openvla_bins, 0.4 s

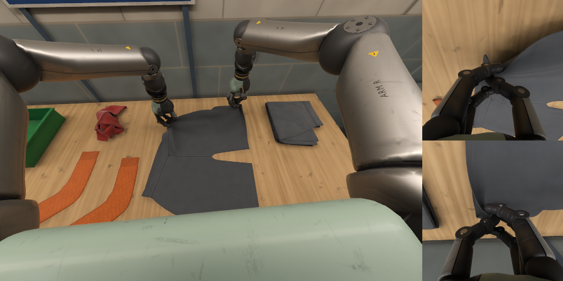R 127 -192 720, 0 53 85, -100 7 -4, 0, tips 0 4 138, 23 -4 141, 0 17 149, -23 -7 140. L -211 -92 701, -2 53 84, 100 2 1, 0, tips 0 -4 138, 23 8 140, 0 -17 149, -23 8 140. Base. Head -5 57. Camera 620, 0 -54 -84

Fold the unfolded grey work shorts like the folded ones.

129 132 91 128 128 128 0 128 129 128 128 127 128 128 127 128 128 128 128 128 130 106 128 128 128 0 128 127 127 128 129 127 128 129 128 128 128 128 128 128 128 128 128
